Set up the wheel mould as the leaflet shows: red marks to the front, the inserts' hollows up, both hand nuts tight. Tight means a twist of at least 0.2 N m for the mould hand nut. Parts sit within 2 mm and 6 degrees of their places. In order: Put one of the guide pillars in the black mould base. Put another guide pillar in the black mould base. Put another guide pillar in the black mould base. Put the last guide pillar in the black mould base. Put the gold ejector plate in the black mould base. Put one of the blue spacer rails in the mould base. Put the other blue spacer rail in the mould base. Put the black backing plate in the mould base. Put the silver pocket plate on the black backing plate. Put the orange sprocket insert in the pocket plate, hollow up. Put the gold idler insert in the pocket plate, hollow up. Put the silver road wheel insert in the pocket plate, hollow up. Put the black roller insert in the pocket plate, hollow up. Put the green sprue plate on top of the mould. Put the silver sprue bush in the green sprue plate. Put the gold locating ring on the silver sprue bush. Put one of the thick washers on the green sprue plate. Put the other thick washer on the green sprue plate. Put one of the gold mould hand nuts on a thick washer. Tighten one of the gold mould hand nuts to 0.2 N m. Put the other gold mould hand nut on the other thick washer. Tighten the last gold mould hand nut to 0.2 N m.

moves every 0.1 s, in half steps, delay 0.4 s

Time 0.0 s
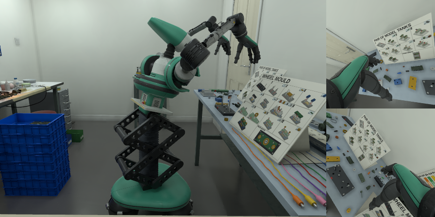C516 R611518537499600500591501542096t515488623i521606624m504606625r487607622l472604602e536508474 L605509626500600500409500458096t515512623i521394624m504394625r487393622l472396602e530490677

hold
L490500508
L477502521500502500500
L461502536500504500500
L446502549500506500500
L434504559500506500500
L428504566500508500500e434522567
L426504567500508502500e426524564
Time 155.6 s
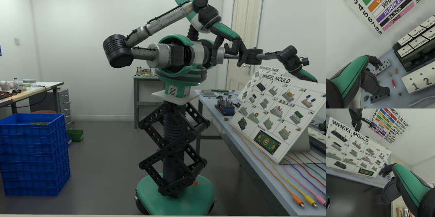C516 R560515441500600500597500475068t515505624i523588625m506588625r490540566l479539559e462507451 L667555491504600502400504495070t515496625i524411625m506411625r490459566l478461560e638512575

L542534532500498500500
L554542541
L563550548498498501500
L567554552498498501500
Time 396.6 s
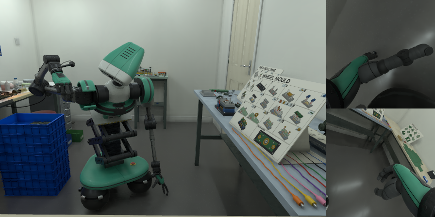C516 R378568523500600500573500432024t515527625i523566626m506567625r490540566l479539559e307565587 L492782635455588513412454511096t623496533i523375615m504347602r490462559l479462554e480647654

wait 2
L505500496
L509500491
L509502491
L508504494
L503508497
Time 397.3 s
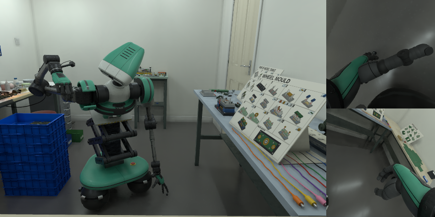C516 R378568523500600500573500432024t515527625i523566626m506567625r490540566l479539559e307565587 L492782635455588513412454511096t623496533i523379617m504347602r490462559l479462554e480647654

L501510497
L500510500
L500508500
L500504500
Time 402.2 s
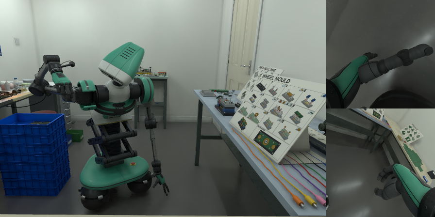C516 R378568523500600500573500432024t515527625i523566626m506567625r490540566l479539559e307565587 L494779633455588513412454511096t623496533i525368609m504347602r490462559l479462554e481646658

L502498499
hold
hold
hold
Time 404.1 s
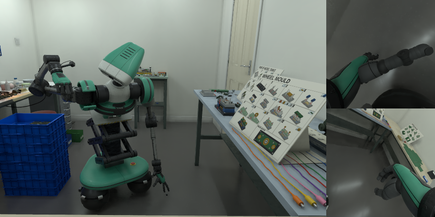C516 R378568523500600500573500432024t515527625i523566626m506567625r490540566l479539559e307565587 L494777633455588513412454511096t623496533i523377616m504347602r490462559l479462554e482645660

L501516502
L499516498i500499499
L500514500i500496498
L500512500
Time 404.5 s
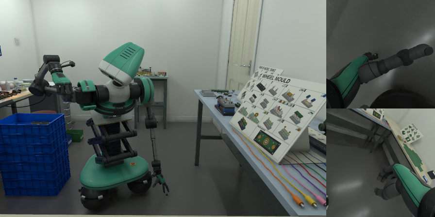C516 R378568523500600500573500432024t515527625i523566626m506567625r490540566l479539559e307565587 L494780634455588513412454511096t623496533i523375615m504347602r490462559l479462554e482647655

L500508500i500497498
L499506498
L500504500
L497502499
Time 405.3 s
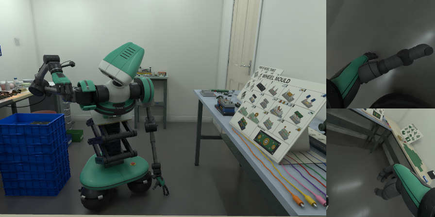C516 R378568523500600500573500432024t515527625i523566626m506567625r490540566l479539559e307565587 L494785634455588513412454511096t623496533i523374614m504347602r490462559l479462554e482649643

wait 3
Li502495496
hold
Li501494495
Li501493493
Li501492493
hold
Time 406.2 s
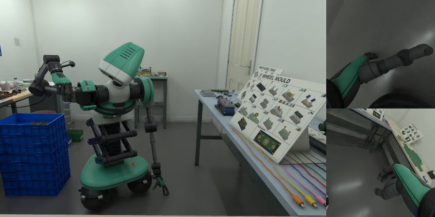C516 R378568523500600500573500432024t515527625i523566626m506567625r490540566l479539559e307565587 L494785634455588513412454511096t623496533i524372612m504347602r490462559l479462554e482649643

Li500493494m501500501
Li498495494m503501501
Li497495494m504502502
Li496495494m505503503
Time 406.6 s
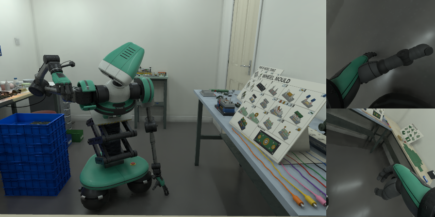C516 R378568523500600500573500432024t515527625i523566626m506567625r490540566l479539559e307565587 L494785634455588513412454511096t623496533i526363605m503346601r490462559l479462554e482649643

Li495495494m506503503
Li494495494
Li493495494m507503503
L500498500i493496494m508503503
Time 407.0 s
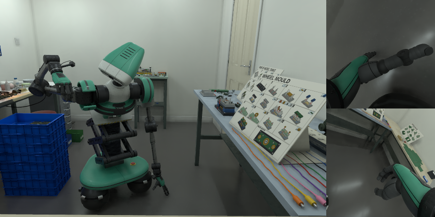C516 R378568523500600500573500432024t515527625i523566626m506567625r490540566l479539559e307565587 L494785634455588513412454511096t623496533i527360602m503346601r490462559l479462554e482649643

L500496500i492497495m509502502
L501496502i491497496m510501502
L501494502m511501501
L501492502m511501500
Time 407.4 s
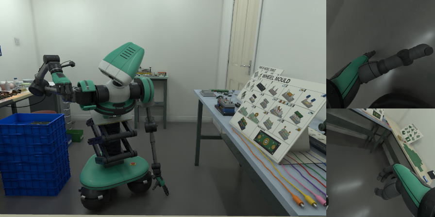C516 R378568523500600500573500432024t515527625i523566626m506567625r490540566l479539559e307565587 L494785634455588513412454511096t623496533i527357598m503347602r490462559l479462554e482649644

L500492500m512502501
L500490500m512501500
L500488500m511499498
L501484502m511497496
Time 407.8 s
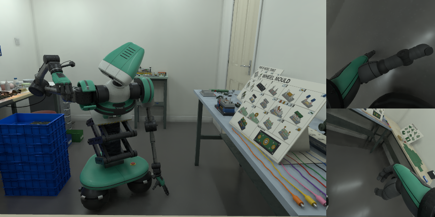C516 R378568523500600500573500432024t515527625i523566626m506567625r490540566l479539559e307565587 L494784634455588513412454511096t623496533i527356596m504346602r490462559l479462554e481648648

L502482499m511496494
L500482500m510495493
L500482500m510496493
L500484500
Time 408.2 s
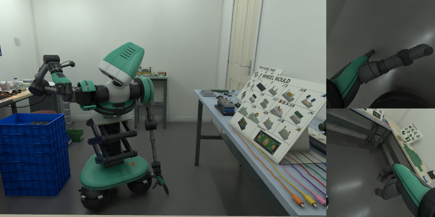C516 R378568523500600500573500432024t515527625i523566626m506567625r490540566l479539559e307565587 L494782634455588513412454511096t623496533i527353593m505348604r490462559l479462554e481647654

L500486500m510500499
Lm509504505
L500496500m509508510
Lm508509511
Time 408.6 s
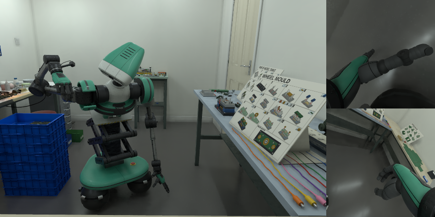C516 R378568523500600500573500432024t515527625i523566626m506567625r490540566l479539559e307565587 L494778633455588513412454511096t623496533i528353593m504344598r490462559l479462554e481645661

Lm508510511
Lm508512511
hold
Li494500499m506499498
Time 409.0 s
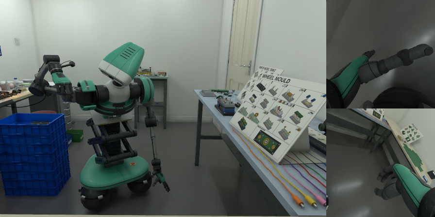C516 R378568523500600500573500432024t515527625i523566626m506567625r490540566l479539559e307565587 L494776634455588513412454511096t623496533i527356596m505344599r490462559l479462554e481645662

Lm497492493
Lm496491492
Lm496493494
L500500500m498497497
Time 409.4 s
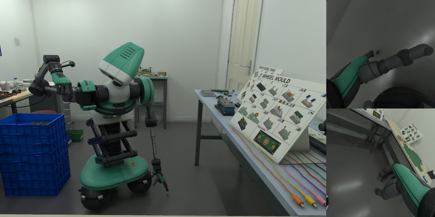C516 R378568523500600500573500432024t515527625i523566626m506567625r490540566l479539559e307565587 L494776634455588513412454511096t623496533i521354594m510357611r490462559l479462554e481645662

Li502496494
Li504511512m500498498
Li504511512m500496495
Li503511511
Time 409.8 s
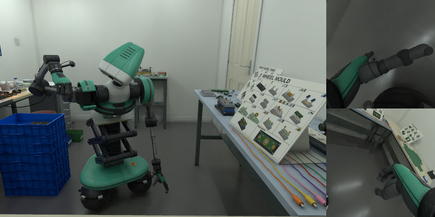C516 R378568523500600500573500432024t515527625i523566626m506567625r490540566l479539559e307565587 L494776634455588513412454511096t623496533i519356596m505347603r490462559l479462554e481645662

Li501511509
Li500511508
hold
hold
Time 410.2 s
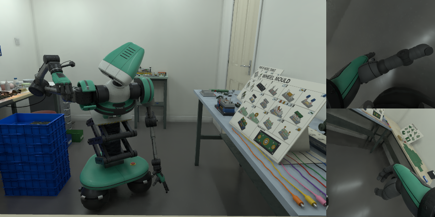C516 R378568523500600500573500432024t515527625i523566626m506567625r490540566l479539559e307565587 L494776634455588513412454511096t623496533i522366607m504345601r490462559l479462554e481645662

hold
hold
B499498500
B493492500
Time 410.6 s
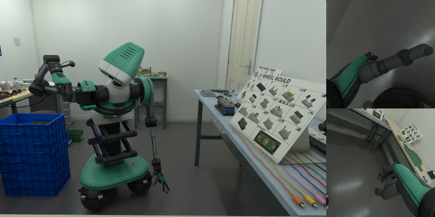C516 R378568523500600500573500432024t515527625i523566626m506567625r490540566l479539559e307565587 L494776634455588513412454511096t623496533i522380617m504344599r490462559l479462554e481645662

B485484500
B480478500
B481479500
B488486500
hold
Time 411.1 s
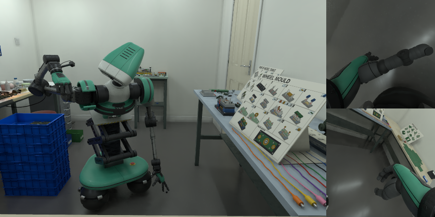C516 R376568523500600500573500432024t515527625i523566626m506567625r490540566l479539559e303565587 L491777634455588514412453511096t623496533i522380618m504344599r490462559l479462554e477645663

hold
hold
hold
hold
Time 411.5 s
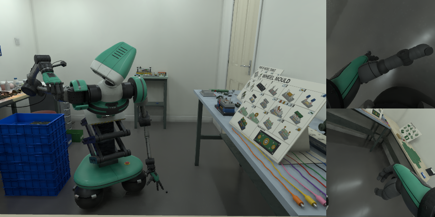C516 R365568525501600500573499432024t515527625i523566626m506567625r490540566l479539559e294565589 L481776636455589513412454511096t623496533i522380618m504344599r490462559l479462554e468645664

hold
hold
hold
hold
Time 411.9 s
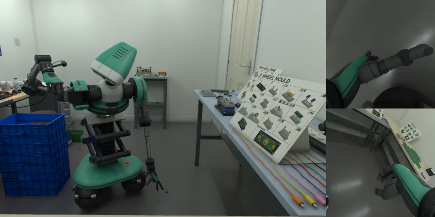C516 R365568525500600500573500432024t515527625i523566626m506567625r490540566l479539559e294565589 L481776636455588513412454511096t623496533i522380618m504344599r490462559l479462554e469645664

B501504500
B502516500
B503529500
B504534500
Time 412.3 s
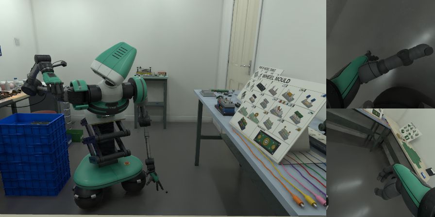C516 R365568525500600500573500432024t515527625i523566626m506567625r490540566l479539559e295565589 L481776636455588513412454511096t623496533i522380617m504344599r490462559l479462554e469645664

B504527500
B502513500
hold
hold
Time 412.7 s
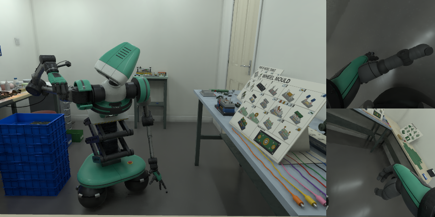C516 R375568530500600500573500432024t515527625i523566626m506567625r490540566l479539559e304565593 L490776640455588513412454511096t623496533i522380617m504344599r490462559l479462554e478645669

hold
hold
hold
hold
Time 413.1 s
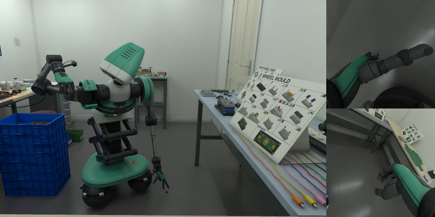C516 R377568530500600500573500432024t515527625i523566626m506567625r490540566l479539559e307565594 L493776641455588513412454511096t623496533i522380617m504344599r490462559l479462554e481645670

Lm500504504
Lm500511512
Lm500512512
hold
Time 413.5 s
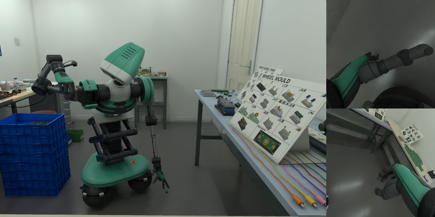C516 R378568531500600500573500432024t515527625i523566626m506567625r490540566l479539559e307565594 L493776642455588513412454511096t623496533i522380617m504344599r490462559l479462554e481645670

hold
Lm500497497
hold
hold
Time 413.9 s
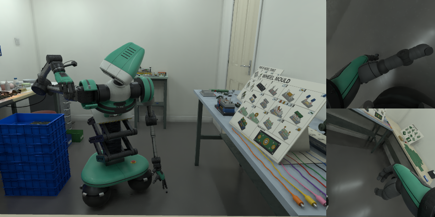C516 R378568531500600500573500432024t515527625i523566626m506567625r490540566l479539559e307565594 L493776642455588513412454511096t623496533i522380617m504359615r490462559l479462554e481645670

hold
hold
hold
L501500502
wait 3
Li501496498m500494495
hold
Lm500494495
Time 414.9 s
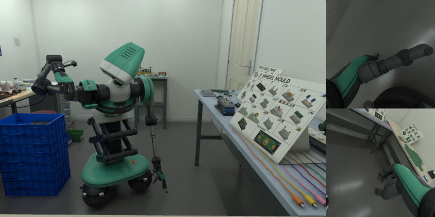C516 R378568531500600500573500432024t515527625i523566626m506567625r490540566l479539559e307565594 L493776642455588513412454511096t623496533i522380617m504360616r490462559l479462554e481645670

Lm500495494
Lm500495495
Lm500495494
Lm500495494
Lm500495494
hold
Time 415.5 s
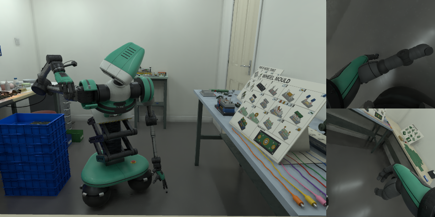C516 R378568531500600500573500432024t515527625i523566626m506567625r490540566l479539559e307565594 L493776642455588513412454511096t623496533i523376615m504354611r490462559l479462554e481645670

Lm500495494
Lm500495494
Lm500495494
Lm500495494
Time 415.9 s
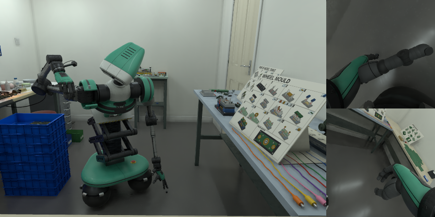C516 R378568531500600500573500432024t515527625i523566626m506567625r490540566l479539559e307565594 L493776642455588513412454511096t623496533i523376615m504350606r490462559l479462554e481645670

L503502501
L503506501
L502510499
L501512497
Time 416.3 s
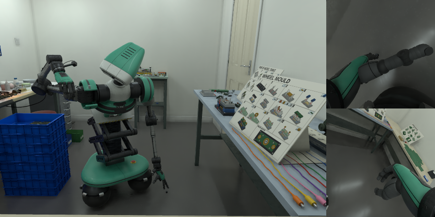C516 R378568531500600500573500432024t515527625i523566626m506567625r490540566l479539559e307565594 L493776642455588513412454511096t623496533i523376615m504346602r490462559l479462554e481645670

L500512500
L500510500
hold
hold
